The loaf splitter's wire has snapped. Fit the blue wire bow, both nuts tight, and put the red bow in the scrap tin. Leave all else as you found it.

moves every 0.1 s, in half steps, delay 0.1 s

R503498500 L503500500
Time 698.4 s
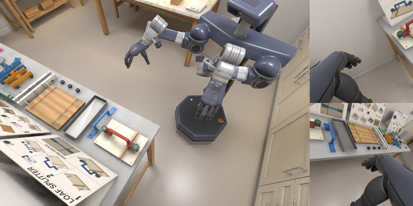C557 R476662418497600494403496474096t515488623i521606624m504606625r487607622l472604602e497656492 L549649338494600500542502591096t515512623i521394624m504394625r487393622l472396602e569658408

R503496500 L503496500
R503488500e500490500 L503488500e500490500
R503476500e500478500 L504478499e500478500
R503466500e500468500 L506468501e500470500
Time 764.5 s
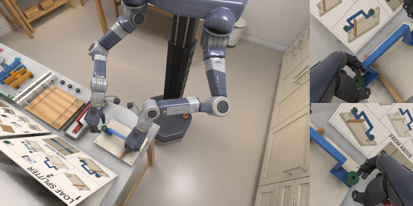C557 R426696337500600500462501407034t515522624i524572626m506571625r490541566l479539560e417656437 L471697313501600500564500577035t515478625i524429625m506428625r490460566l479461559e567653343

R570498463e516492449 L552498446
R568498489e513500474 L566498468
R537498521e504510512 L552500502t495496499
R479500542e489510541 L500502538
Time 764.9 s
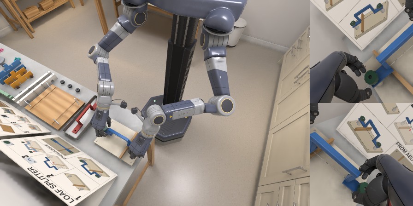C557 R438696335500600501462501407035t515522624i524572626m506571625r490541566l479539560e420656433 L482697308500600500564500577035t516478625i524429625m506429625r490460566l479461559e575654345

R431500542e481504550 L449498558
R431502516e485494522 L433498541
R464500483 L448500505
R521496463 L501498466
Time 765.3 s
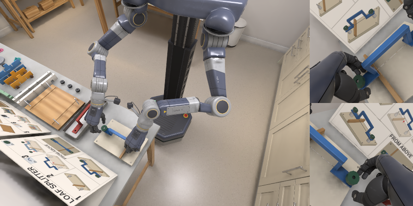C557 R426697337500600500462501407034t515522624i524572626m506571625r490541566l479539560e417655437 L471697313501600500564500577035t515478624i524429625m506428625r490460566l479461559e567654343

R568498464 L552498446e536490497
R567498491 L566498468
R540498522 L554498501
R479500542 L501502540
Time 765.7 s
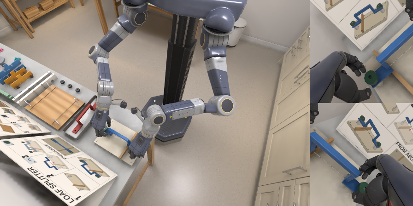C557 R438696335500600501462501407035t515522624i524572626m506571625r490541566l479539560e420656433 L482697308500600500564500577035t515478624i524429625m506429625r490460566l479461559e576654344

R431500542e478500550 L448500557
R430502515 L431498539
R462500481 L448498505i500506499
R523496464 L500498467i500501500e495486491
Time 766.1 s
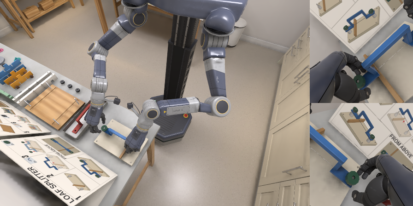C557 R426697337500600501462501407034t515522624i524572626m506571625r490541566l479539560e417655437 L471697313501600500564500577035t515478624i524429625m506428625r490460566l479461559e567654343

R570498463 L551498445e535490496
R564498475 L555500457
R533498487 L530500476
R503500498
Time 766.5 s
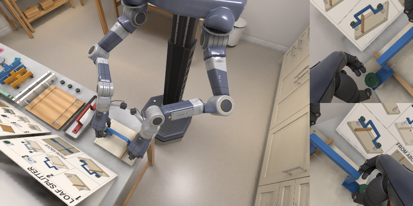C557 R437696331500600501462501407035t515522624i524572626m506571625r490541566l479539560e420655429 L479697305500600500564500577035t515478624i524429625m506429625r490460566l479461559e572653343

hold
hold
hold
hold
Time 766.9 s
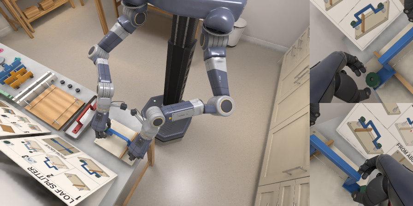C557 R436696331500600501462500407034t515522624i524572626m506571625r490541566l479539560e420655429 L478697305500600500564500577035t515478624i524429625m506429625r490460566l479461559e573653343

R502498503 L501498502
L500498503
hold
hold
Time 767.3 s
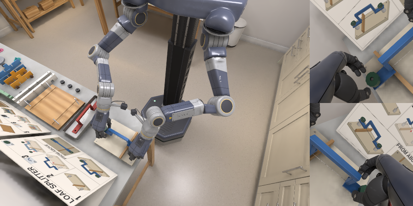C557 R436696331500600501462501407034t515522624i524572626m506571625r490541566l479539560e420655430 L478697305500600500564500577035t515478624i524429625m506429625r490460566l479461559e572653343

hold
R506498521 L517498515
R504498540 L525498531
R468498546e486508547 L490498549
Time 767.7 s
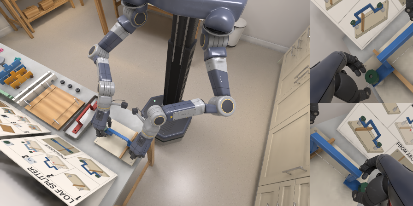C557 R437696335500600501462500407034t515522624i524572626m506572625r490541566l479539560e419657433 L481697308500600500564500577035t515478624i524429625m506429625r490460566l479461559e575655345

R432500536e479496547 L448498554
R439502507 L435500534
R473500478i499495499 L455502498i500505499
R531498462 L510500461i500501500
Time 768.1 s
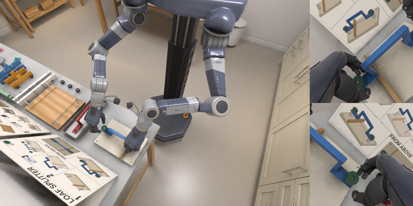C557 R427696336500600501462501407034t515522624i524571625m506571625r490541566l479539560e417655437 L471697312501600500564500576034t515478624i524429625m506429625r490460566l479461559e566654343

R572498466 L556498448e542494498
R564498498i500501500 L566498474e549500504
R528498526i500501500 L545498508t496496500
R467500542e486506544 L489500544
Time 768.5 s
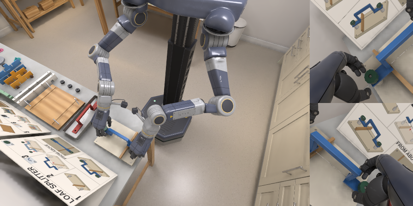C557 R437696336500600500463500407036t515522624i524571625m507574626r490541566l479539560e419657433 L482697309500600500564500577034t514478624i524429625m506429625r490460566l479461559e575654345

R427500537e479498547 L443498557t500499500
R436502510e487490516 L433500535t501500500
R473500478i499496500 L456500499i500505499
R531496462 L512498460i500501500
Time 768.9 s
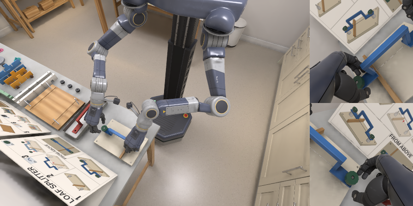C557 R426697337500600501462501407034t515522624i524572625m506571625r490541566l479539560e417655437 L471697313501600500564500577034t515477625i524429625m506428625r490460566l479461559e567654343

R574498467 L557498447
R566498496 L566498474
R530498525e498510517 L544498511t495496499e536506507
R467500542e484504544 L489500544
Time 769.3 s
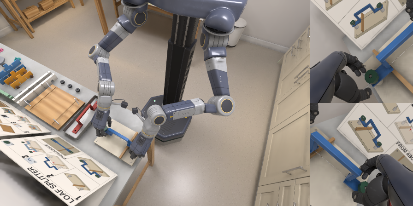C557 R438697335499600501462501407034t515522624i523571625m506571625r490541566l479539560e419656433 L482697308500600500564500577035t515478625i524429626m506429625r490460566l479461559e575655345

R431498539e482500548 L447498555t500499500
R459500512e491496512 L455500530
R508500484500494500500t500504500i499497499m500496500e501492476 L491500495502496499500t501497500i501502499m501501500
R525498480500460500500m500495500e493484485 L509498483500462500500t500495500i500498500m501501500
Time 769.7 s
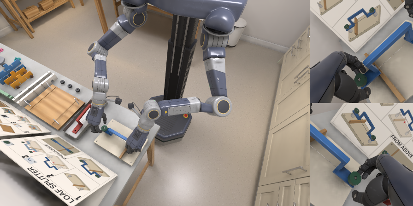C557 R432697336500600500469500405032t515524624i524572625m506570625r490541566l479539560e417656436 L475697311501600500559500580034t515476624i524427625m506428626r490460566l479461559e570654344

R514498492500430500500t500504500m500495500e481476508 L508498491500430500500m500499500
R502498499498444501500t500504500m500495500 L502498499500442500500t500496500
R497498502497474500500t499500500m500499500 L497498502500474500500t500499499i500502499m500503499
R500498503499522498500t500510497i500496499m500496498r500500499l500500499 L500500503500520500500t501490497i499507499m500507498r500500499l500499499
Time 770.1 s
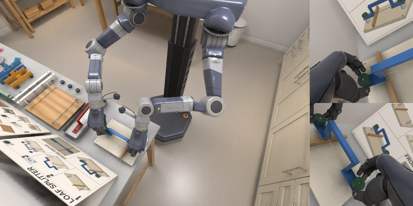C557 R432697336499600500501500400029t516526625i524573625m506567626r490541566l479539560e414652438 L476697311500600501530499595031t515473624i524426625m506427625r490460566l479461559e562655345

R502498503502564499500t501520494i499490498m500491496r500500497l501500497 L503500500500564500500t502481494i499511498m500511497r500500497l500500498
R506498501500584500500t503526490i499487497m499488494 L504498499500584500500t503474491i499513497m499513496l501500497e557484491
R506496498498588501500m499488495r500500497l501501497 L504498499498588501500t501476491r500500497l501500497
R503496498498590501500t507525491i499490498m499486495r500500497l501500497e536504439 L502498499498586501500t498476491i499510497m500512496r500500497
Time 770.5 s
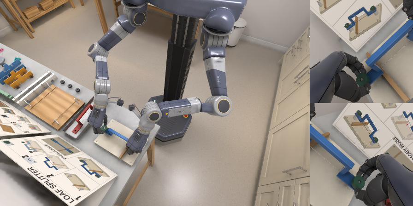C557 R432697336500600501447501415021t511531623i524567624m506565624r490540562l479539557e420657433 L476697311501600500576499565021t520468623i523433624m505432624r490460563l479461556e573653343

R500496497500596500500t509524491l500500498 L500498500501582502500t495477491r500500497l500500498
R502496499498588501500t511525491i498491498r500501497l500500498 L500496500500568503500r500500497l500500498
R502496499500552503500t513526491l500500498 L500496500500536503500t493477491l500500498
Lt491477491m501510496r500499497l500499498
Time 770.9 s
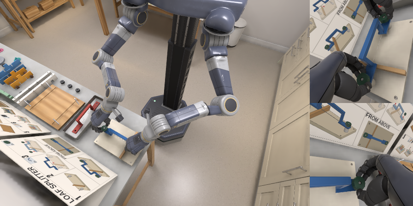C557 R432697336500600501410500457020t506530623i524565624m506566625r490541559l479539553e428657421 L476697311501600500597499524020t523468623i523432624m505434624r490460559l479461553e575649341

Rt517526491r500501497l500501498 L498496501500504500500
Lt489477491m501509497l500499499
Rt518526491 Lt488477491r499499499l500499499
Rt512517495i498495498m500490496 Lt494485495i500507498m500506498r500499499
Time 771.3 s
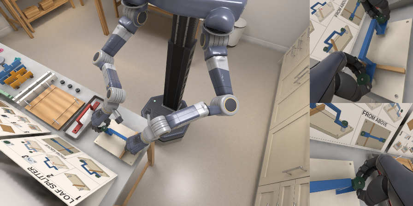C557 R432697336500600501410500457020t507530623i524566624m506566625r490542557l478540552e428657420 L476697311501600500597499523021t523468623i523433624m506434624r490459557l479460552e575649341

R500496500t503504499i500499499m500498499r500500501 Lt498496499i500502500m500502499r501500500l500501500
Rt500499500i500501500m500501500l500500501 Lt500501500i500499500m500499500r500501501l500501501
Rt500498500i500502500m500502500 L500498503t500502500i500497500m500498500
Rt501497500i500503500m500503500 Lt499503500i500496500m500496500
Rt502494500i500505500m500505500r500500501l500499501 Lt498506500i500494500m500494500r500500501
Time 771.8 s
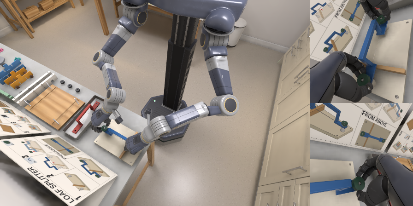C557 R432697336500600501410500457026t506527623i524568624m506568625r490542558l478540552e428656420 L476697311501600500597499523027t524472624i523430625m505431624r490460558l478460553e574649341

R500498503500502500500t506491501i500506501m500506500r500498503l500500502 Lt494509500i500496500m501495500r500500503l501501504
Rt507493501i500504501r500497504l501498503 Lt494507501i500499501r500501504
Rt506497501r500498504l501499505 Lt495504501i500500501m501499501l500500502
Lt497501501m500499501r500500502l500500502
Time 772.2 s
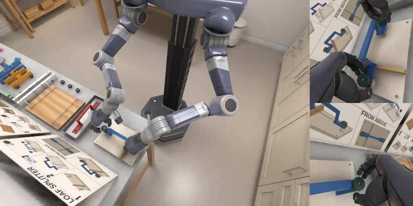C557 R432696336500600501409500458040t513519624i524574625m506574625r490539562l479538556e428656420 L476697311501600500597499522039t518480624i523426625m506426625r490460562l479461556e574649341

R500496503r500500502l500501503 L501494502t498500500r500500502
R501486502r500500502 L501480502r500500502
R501470502t501500500i500501500l500500501 L502460503r500500502l500500502
R501450504r500501502e487478490 L505438503502496503500r500500502e510474487
